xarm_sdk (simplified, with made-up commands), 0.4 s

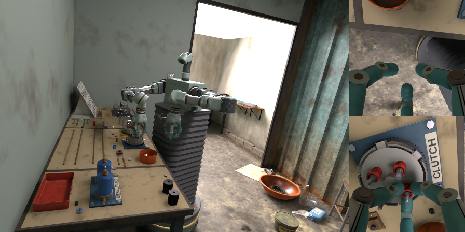R 451 103 73, 0 0 -100, -43 90 0, 11, tips 0 -13 146, 12 7 146, -13 7 147. L 352 311 127, 0 -1 -100, 28 -96 1, 30, tips 0 23 146, 20 -11 146, -20 -11 146. Base. Camera 1125 1220 550, -63 -74 -24, -77 62 13
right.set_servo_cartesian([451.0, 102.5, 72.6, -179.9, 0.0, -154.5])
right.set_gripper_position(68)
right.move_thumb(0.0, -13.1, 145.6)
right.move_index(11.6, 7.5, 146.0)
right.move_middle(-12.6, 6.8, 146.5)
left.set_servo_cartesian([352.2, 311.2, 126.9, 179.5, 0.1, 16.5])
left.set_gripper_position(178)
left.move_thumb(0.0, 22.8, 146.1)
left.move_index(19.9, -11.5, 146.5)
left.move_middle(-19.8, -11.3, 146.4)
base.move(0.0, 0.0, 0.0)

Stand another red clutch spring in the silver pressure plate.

right.set_servo_cartesian([451.1, 102.1, 72.6, -179.9, 0.0, -154.6])
right.set_gripper_position(111)
right.move_thumb(0.0, -17.4, 145.6)
right.move_index(15.4, 9.2, 146.5)
right.move_middle(-16.3, 8.6, 146.8)
left.set_servo_cartesian([352.3, 311.3, 126.8, 179.6, 0.0, 16.5])
left.set_gripper_position(179)
left.move_thumb(0.0, 22.5, 146.1)
left.move_index(19.5, -11.0, 146.7)
left.move_middle(-19.2, -10.6, 146.3)
